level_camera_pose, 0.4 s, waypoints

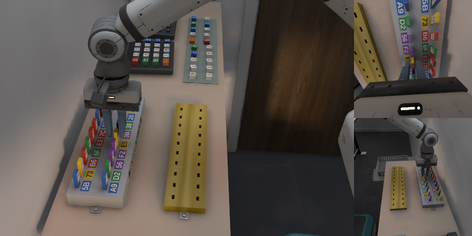R -118 597 715, -1 100 0, -100 -1 6, 16. Camera 636, 2 62 79, 100 -3 0
R470649429499600500400499506016

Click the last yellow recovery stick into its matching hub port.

R477634421499600500400499506023
